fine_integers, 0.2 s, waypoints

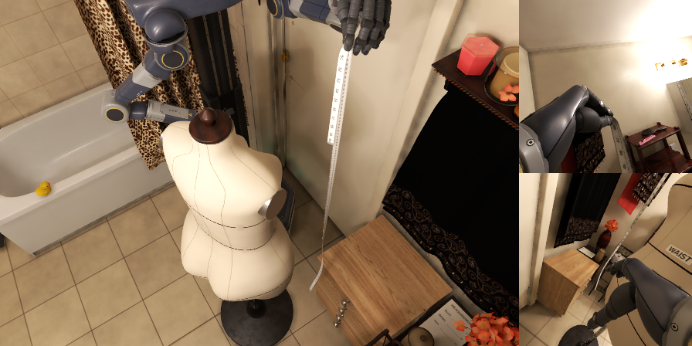R 281 -99 990, 30 27 -92, 92 17 35, 96, tips 15 -12 123, 21 106 124, 4 106 125, -13 107 122, -28 104 102. L 692 -62 1770, 65 -60 -47, -56 3 -82, 0, tips 14 -42 125, 22 -53 126, 4 -46 125, -12 -47 122, -28 -49 109. Camera 1102 -469 2209, -51 26 -82, 53 85 -7
28113,-9867,99048,18779,23509,6186,9600,1496,-1204,12306,2111,10566,12424,395,10634,12532,-1254,10670,12162,-2813,10437,10222,69198,-6231,176994,-14064,20774,-14726,0,1447,-4162,12548,2199,-5255,12626,419,-4609,12523,-1248,-4719,12198,-2793,-4930,10944

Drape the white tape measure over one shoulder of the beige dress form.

28134,-9845,99241,18784,23509,6193,9600,1492,-1200,12307,2112,10562,12425,393,10631,12533,-1256,10666,12164,-2814,10435,10223,69173,-6280,177100,-14052,20781,-14733,0,1626,-5568,12115,2042,-4302,12260,397,-4411,12341,-1244,-4787,12191,-2784,-4927,10945
